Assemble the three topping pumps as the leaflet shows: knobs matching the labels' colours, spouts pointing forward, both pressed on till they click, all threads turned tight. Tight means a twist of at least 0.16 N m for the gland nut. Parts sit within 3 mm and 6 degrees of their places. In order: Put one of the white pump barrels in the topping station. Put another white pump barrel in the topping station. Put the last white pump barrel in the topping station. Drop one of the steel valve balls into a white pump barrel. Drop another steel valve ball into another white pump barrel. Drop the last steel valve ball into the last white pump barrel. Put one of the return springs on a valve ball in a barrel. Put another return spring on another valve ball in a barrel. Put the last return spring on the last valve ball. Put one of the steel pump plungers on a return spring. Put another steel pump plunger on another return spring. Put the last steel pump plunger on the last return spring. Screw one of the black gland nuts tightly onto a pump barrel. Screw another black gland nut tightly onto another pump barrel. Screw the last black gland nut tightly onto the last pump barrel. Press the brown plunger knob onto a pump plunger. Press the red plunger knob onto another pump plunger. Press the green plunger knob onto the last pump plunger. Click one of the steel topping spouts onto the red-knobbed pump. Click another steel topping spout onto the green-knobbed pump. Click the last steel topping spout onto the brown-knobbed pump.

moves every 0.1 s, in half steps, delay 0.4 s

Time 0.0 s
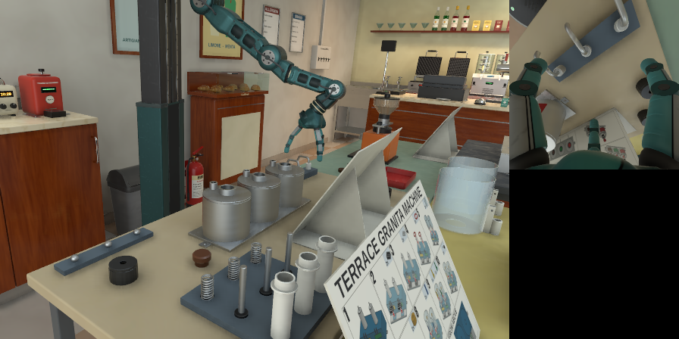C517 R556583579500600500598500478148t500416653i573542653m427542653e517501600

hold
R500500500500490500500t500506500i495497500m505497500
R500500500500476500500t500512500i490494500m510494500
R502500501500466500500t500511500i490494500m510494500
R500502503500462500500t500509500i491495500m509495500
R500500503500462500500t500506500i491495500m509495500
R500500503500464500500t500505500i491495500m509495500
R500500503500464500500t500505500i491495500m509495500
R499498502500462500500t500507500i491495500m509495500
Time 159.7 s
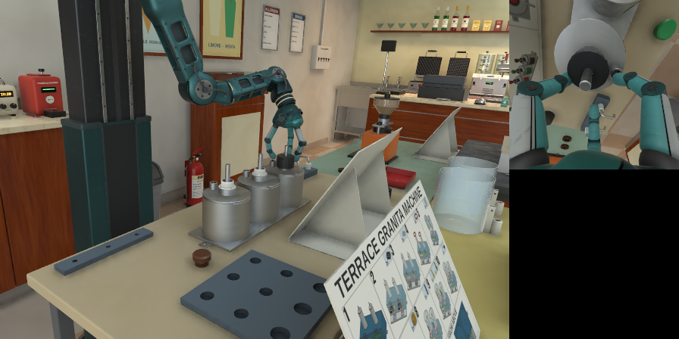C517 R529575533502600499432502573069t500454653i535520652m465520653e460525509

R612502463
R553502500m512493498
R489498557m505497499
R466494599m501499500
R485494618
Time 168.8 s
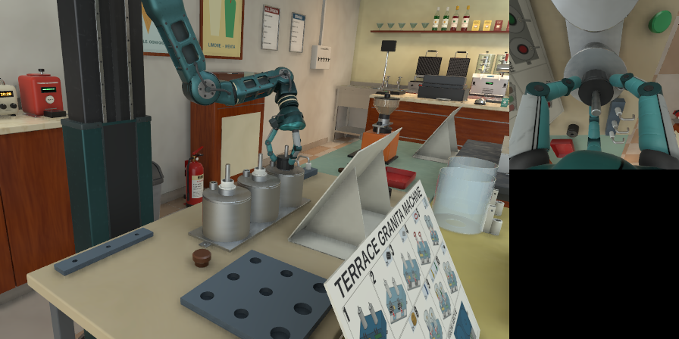C517 R529575525500600500459500591053t500468652i532518653m469518652e465524510

R477444423
R469462406t500498500
R462478399500504502500
R460486400500506502500t500499500
R457488404498506501500
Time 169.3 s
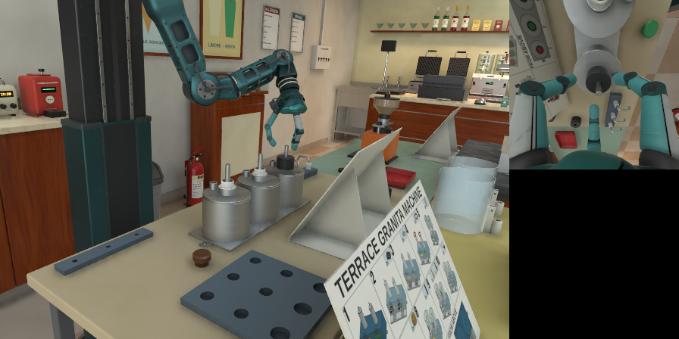C517 R528561520501600500457500590067t500459652i536521653m464521652e464524508

R455488405498506500500
R452490408498506500500
R452490415
R457492430
R467494449
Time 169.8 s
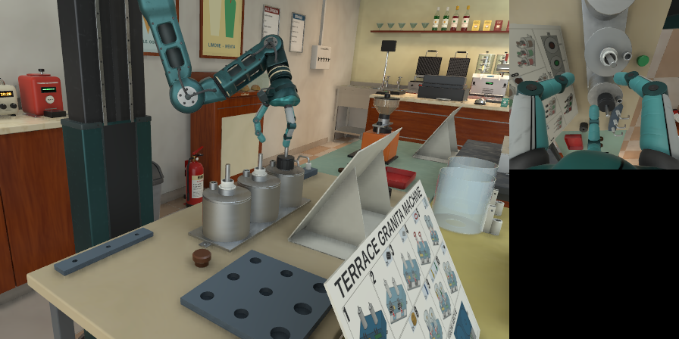C517 R519554494500600501460499592069t500457652i537522653m463521652e455528497

R484496474
hold
R500500500
hold
hold
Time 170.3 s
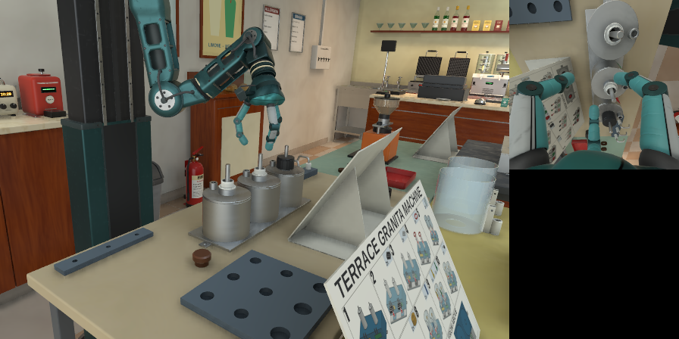C517 R507551473501600500462500593069t500457652i537522653m463521652e446530492

hold
B499500502
B495500508
B490500516
B485500526
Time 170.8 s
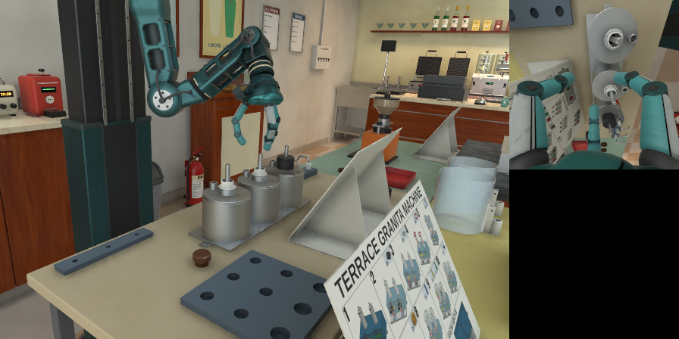C517 R507551472500600500462500593069t500457652i537522653m463521652e445530492

B480499535
R497498503 B475499544
B471499550
R499500502 B466498557
B462498564
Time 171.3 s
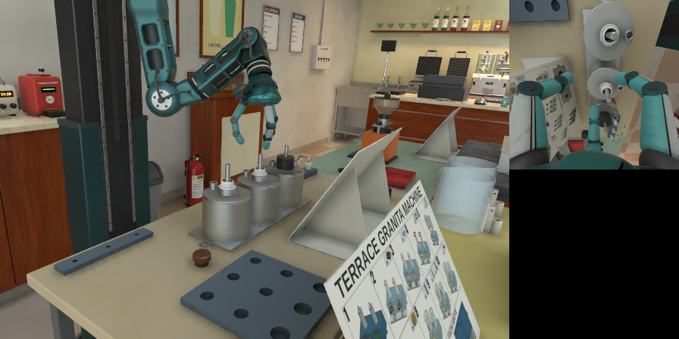C517 R505551477500600500458500591069t500457652i537522653m463521652e443530495

B459497568
B457497573
B454496577
B452496580
B451496581
